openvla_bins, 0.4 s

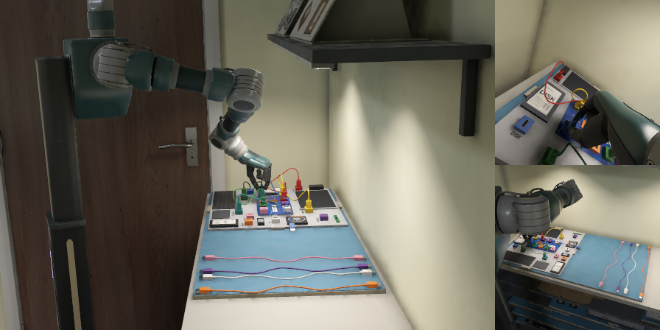R 47 72 2004, 11 94 31, 99 -13 3, 3, tips 16 35 124, 16 59 126, 7 45 62, -10 43 56, -22 42 51. Camera 593, -3 -97 -23

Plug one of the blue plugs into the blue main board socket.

127 133 128 128 129 118 0 130 138 121 130 118 120 128 128 128 128 128 128 128 128 128
